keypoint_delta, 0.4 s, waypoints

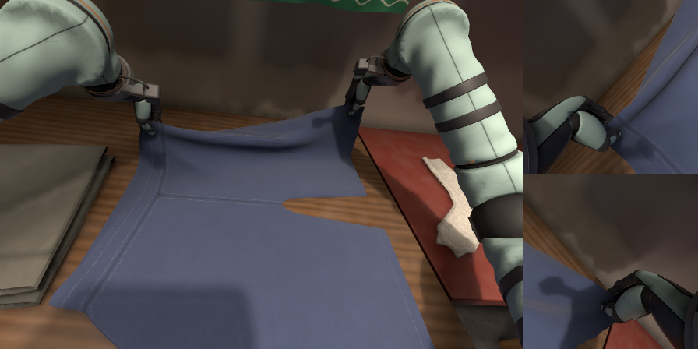R 233 224 460, 0 100 0, 0 0 100, 0, tips 15 38 102, 19 49 105, 4 46 104. L -182 255 358, 0 100 1, 0 1 -100, 2, tips 15 -35 102, 17 -50 105, 3 -49 104. Base. Head -14 17. Camera 1091, 8 69 71, 99 -11 0

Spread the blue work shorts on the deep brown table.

R500493495500500500500501500t503528482i497477488m500490494 L500498498501499503501499494t503473484i500523489m500509496 B500500500 E500501
